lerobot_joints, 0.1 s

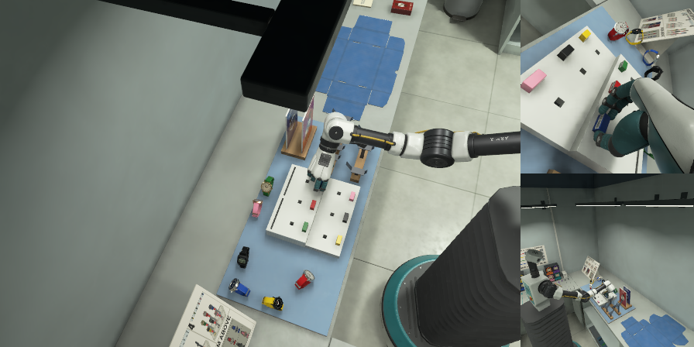R joints 49 13 47 48 -87 -86, 609 -250 75, 13 3 -99, 24 97 6, 25, tips 15 27 124, 25 66 125, 5 66 126, -10 43 56, -22 42 51. Torso joints 450. Base. Camera 676 464 1397, 10 -49 -87, -99 -7 -7
{"j1.pos": 49.3, "j2.pos": 13.3, "j3.pos": 47.3, "j4.pos": 48.1, "j5.pos": -86.8, "j6.pos": -86.0, "grip.pos": 26, "thumb_x.pos": 15.4, "thumb_y.pos": 26.7, "thumb_z.pos": 124.2, "index_x.pos": 24.7, "index_y.pos": 66.1, "index_z.pos": 124.8, "middle_x.pos": 5.3, "middle_y.pos": 66.5, "middle_z.pos": 125.5, "ring_x.pos": -10.1, "ring_y.pos": 42.6, "ring_z.pos": 55.6, "little_x.pos": -21.9, "little_y.pos": 41.8, "little_z.pos": 50.6, "t1.pos": 450.3, "forward.pos": 0.0, "left.pos": 0.0, "turn_left.pos": 0.0}

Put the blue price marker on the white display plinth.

{"j1.pos": 49.4, "j2.pos": 13.3, "j3.pos": 46.9, "j4.pos": 48.3, "j5.pos": -86.5, "j6.pos": -86.3, "grip.pos": 28, "thumb_x.pos": 15.4, "thumb_y.pos": 24.2, "thumb_z.pos": 124.2, "index_x.pos": 24.7, "index_y.pos": 68.2, "index_z.pos": 125.4, "middle_x.pos": 5.4, "middle_y.pos": 68.5, "middle_z.pos": 125.6, "ring_x.pos": -10.6, "ring_y.pos": 42.2, "ring_z.pos": 56.0, "little_x.pos": -21.4, "little_y.pos": 41.5, "little_z.pos": 50.9, "t1.pos": 450.2, "forward.pos": 0.0, "left.pos": 0.1, "turn_left.pos": 0.0}
